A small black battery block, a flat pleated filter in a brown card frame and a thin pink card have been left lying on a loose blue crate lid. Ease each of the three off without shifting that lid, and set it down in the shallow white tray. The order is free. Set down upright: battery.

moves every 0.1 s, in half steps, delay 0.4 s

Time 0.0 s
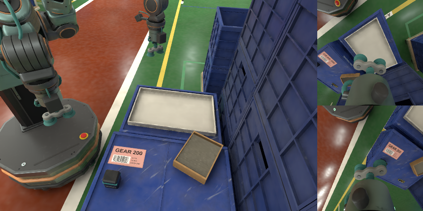C544 R443598336500600499581500559040e372527339 L505598429500600500581500559040e442505410

hold
L507506479500498500500
L521514447500496500500
L534520419500492500500
L540524402500490500500
L541526398500488500500
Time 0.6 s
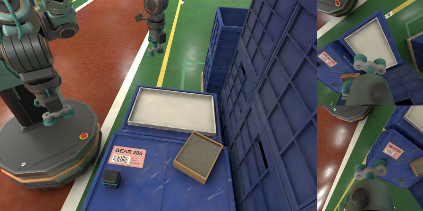C544 R443598336500600499581500559040e372527339 L506598428500600500580500560040e442505410

L543526396498486498500
L543526396498486498500
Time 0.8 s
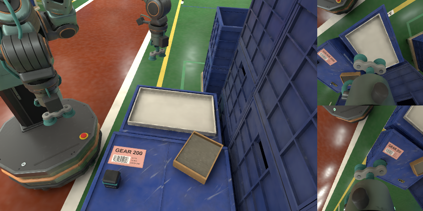C544 R443598336500600499581500559040e372527339 L508599422500600500579500561040e443506409

L541526396498486498500
L541526398498484500500
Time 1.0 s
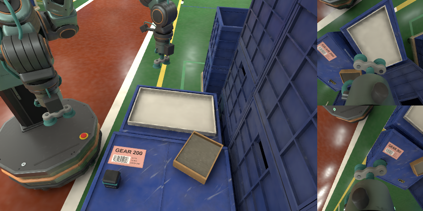C544 R443598336500600499581500559040e372527339 L512602411499600501577500564040e446509407

L543526398498484500500
L543526398498486498500
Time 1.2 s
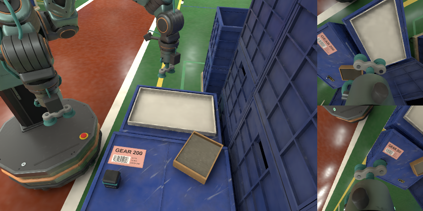C544 R443598336500600499581500559040e372527339 L517605400500600501573500568040e450512405

L543526398498486498500
L541530398498486498500
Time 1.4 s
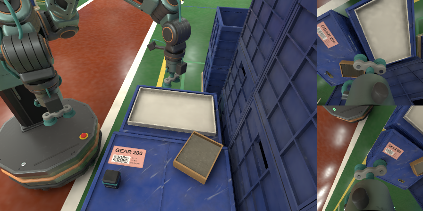C544 R443598336500600499581500559040e372527339 L523609387499600501569500573040e457519403

L542536400498486498500
L541546408498488498500
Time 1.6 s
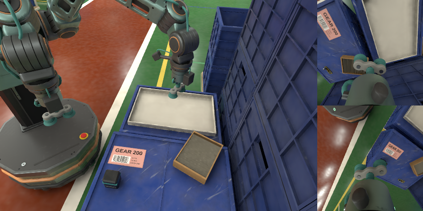C544 R443598336500600499581500559040e372527339 L526611379499600501566500576040e460521403

L536556421500490500500
L525554444500494500500
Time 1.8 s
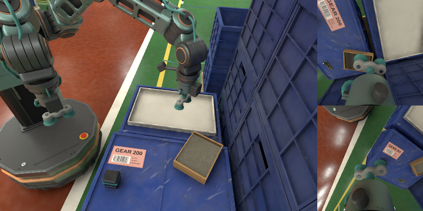C544 R443598336500600499581500559040e372527339 L531614368499600501562500579040e465528402

L514546470
L506532487498500498500
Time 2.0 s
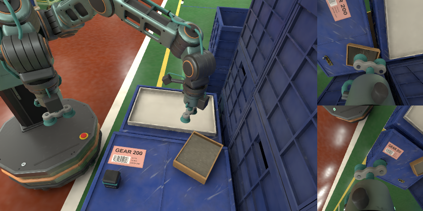C544 R443598336500600499581500559040e372527339 L535618357500600500558500582040e471538400

L503520496
L502510498
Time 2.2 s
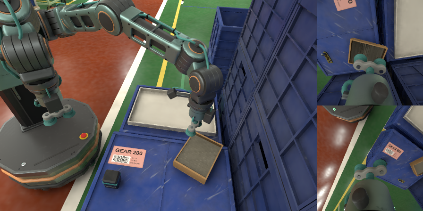C544 R443598336500600499581500559040e372527339 L539624349499600501555500583040e476551399

L500504500
hold
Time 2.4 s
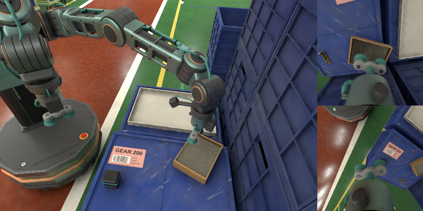C544 R443598336500600499581500559040e372527339 L540629347499600501555500583040e478560398

L500500500
hold
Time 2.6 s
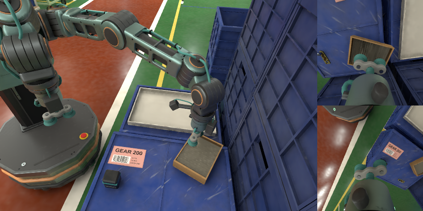C544 R443598336500600499581500559040e372527339 L540630347500600500555500583040e479562397

hold
L500504502
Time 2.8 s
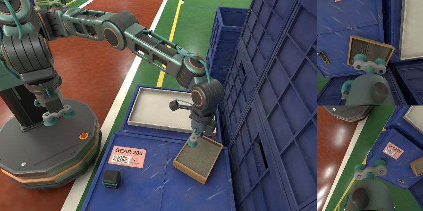C544 R443598336500600499581500559040e372527339 L540631347500600500555500583040e479562397

L501526504
L501550504
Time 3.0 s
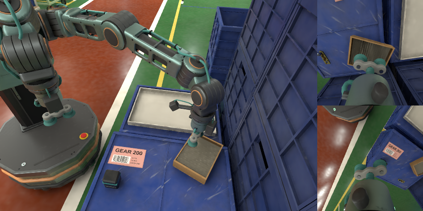C544 R443598336500600499581500559040e372527339 L540631346500600500555500583040e479562397

R500500500 L502560504
L502558502
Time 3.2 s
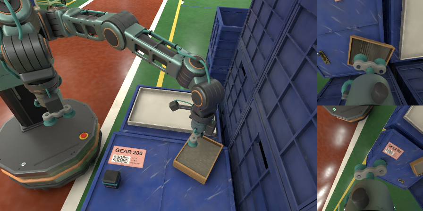C544 R443598336500600499581500559040e372527339 L540631346500600500555500583040e479562397

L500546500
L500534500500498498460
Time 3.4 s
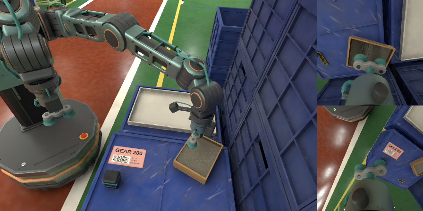C544 R443598336500600499581500559040e372527339 L540636347500600500555500583040e479565397

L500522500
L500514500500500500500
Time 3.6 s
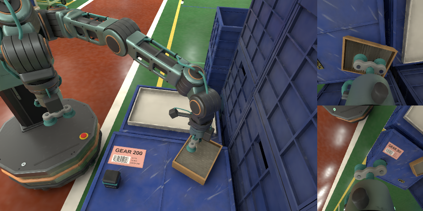C544 R443598336500600499581500559040e372527339 L540641347500600500555500583040e479568397

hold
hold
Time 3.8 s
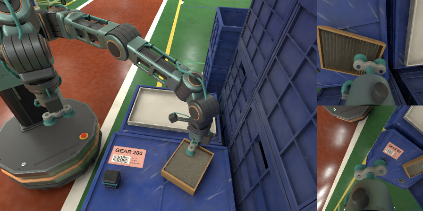C544 R443598336500600499581500559040e372527339 L540646347500600500555500583040e480572397

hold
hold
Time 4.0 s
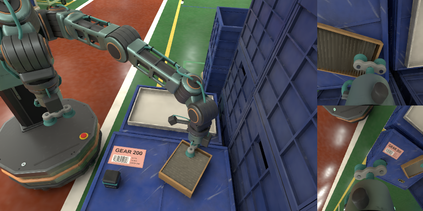C544 R443598336500600499581500559040e372527339 L540648347500600500555500584000e480574397

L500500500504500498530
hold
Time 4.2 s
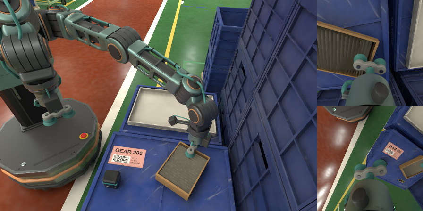C544 R443598336500600499581500559040e372527339 L540648347499600499555501584000e480574397

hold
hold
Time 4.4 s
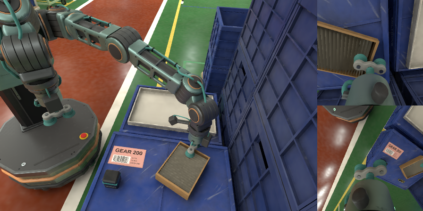C544 R443598336500600499581500559040e372527339 L540648347499600498555502584000e480574398

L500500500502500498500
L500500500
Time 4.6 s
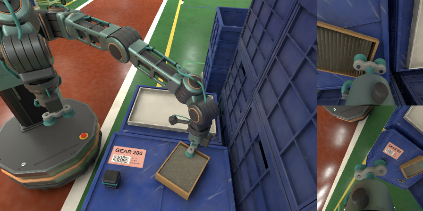C544 R443598336500600499581500559040e372527339 L540648347499600499555502584040e480574398

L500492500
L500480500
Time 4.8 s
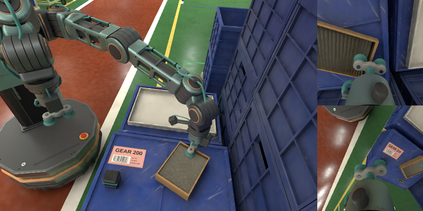C544 R443598336500600499581500559040e372527339 L540648347499600500555501584040e480574397

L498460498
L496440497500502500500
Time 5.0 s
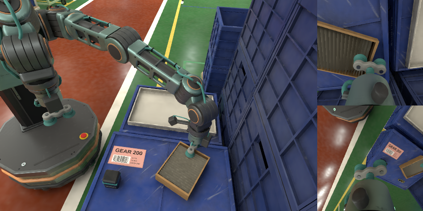C544 R443598336500600499581500559040e372527339 L540648347500600500555500584040e480574397

L486430488
L473430475500502500500
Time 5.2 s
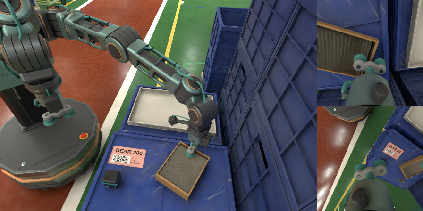C544 R443598336500600499581500559040e372527339 L541647347500600500555500584040e480574397

L461446463500504500500
L454472455
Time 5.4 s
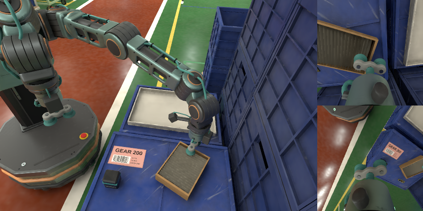C544 R443598336500600499581500559040e372527339 L540641347500600500555500583040e479567397

L456494455
L465504464502502502500e485512480
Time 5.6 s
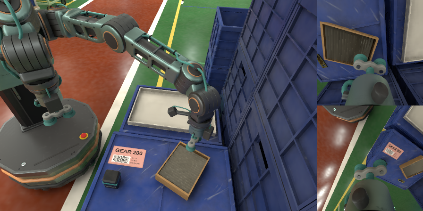C544 R443598336500600499581500559040e372527339 L538633344500600500556500583040e477561396

L475508475e493516489
L486510486e495508493
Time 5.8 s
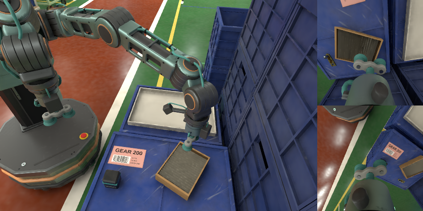C544 R443598336500600499581500559040e372527339 L534630341501600499557500582040e476559395

L493506493e498504496
L498504498e500504498
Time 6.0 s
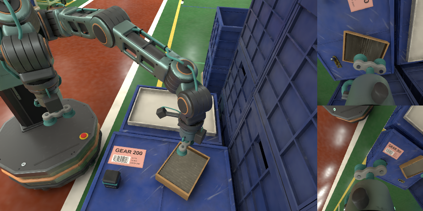C544 R443598336500600499581500559040e372527339 L530630336500600500557500582040e473558392

L500502500
hold
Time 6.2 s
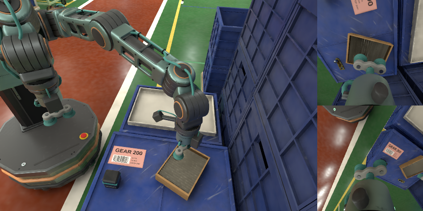C544 R443598336500600499581500559040e372527339 L527631334500600501558500582040e472560390

hold
L506524497
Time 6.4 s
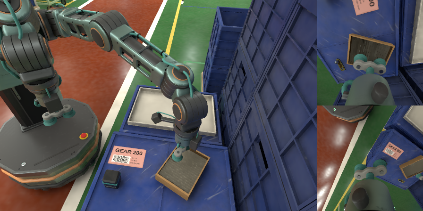C544 R443598336500600499581500559040e372527339 L527631334500600501558500582040e472560390

L513550494
L516564496
L510558497
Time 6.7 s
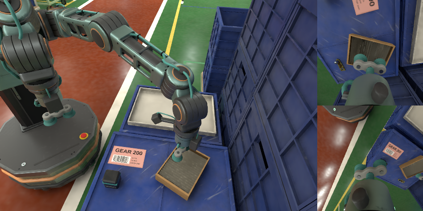C544 R443598336500600499581500559040e372527339 L527632334500600501558500582040e472560390

L504546498498500498500
L500534498498500498460
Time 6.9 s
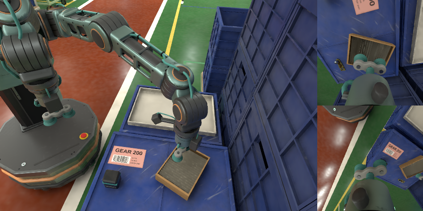C544 R443598336500600499581500559040e372527339 L527633333500600500558500582040e472562390

L500522500
L500514500
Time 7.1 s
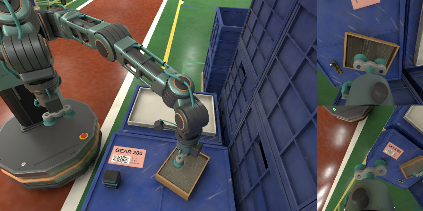C544 R443598336500600499581500559040e372527339 L529640333499600501558500582040e473571390

L500506500
hold
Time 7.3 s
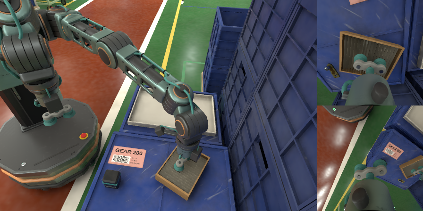C544 R443598336500600499581500559040e372527339 L529645332500600500558500581040e474576390

hold
L502490500
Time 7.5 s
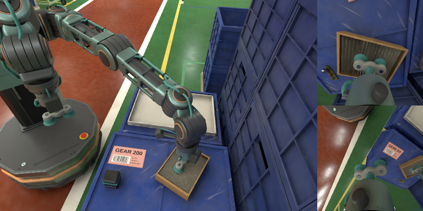C544 R443598336500600499581500559040e372527339 L529648332500600500558500582040e474577390

L502474504
L505450520500496500500
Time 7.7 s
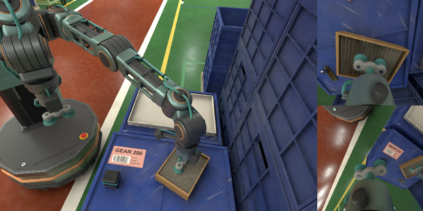C544 R443598336500600499581500559040e372527339 L529648332500600500558500582000e474578390

L506438544500492500500
L511448571500490500500
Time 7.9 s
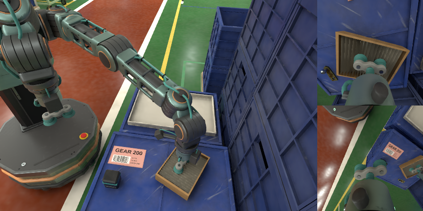C544 R443598336500600499581500559040e372527339 L529648332500600500558500582000e474578390

L516470595502488502500
L519488604502486502500
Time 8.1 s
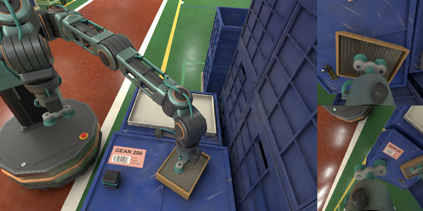C544 R443598336500600499581500559040e372527339 L530646333500600500558500582000e474576390

L522496606500484500500e501446526
L520500606500482500500
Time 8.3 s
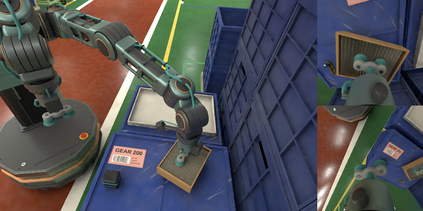C544 R443598336500600499581500559040e372527339 L530640337501600500556500583000e474565391

L520500606502482500500
L520500606502482500500
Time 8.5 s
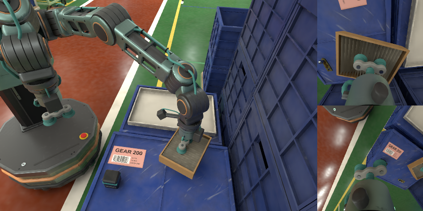C544 R443598336500600499581500559040e372527339 L532636347500600500552500586000e473554394

L522500608500482500500
L522500606500484502500
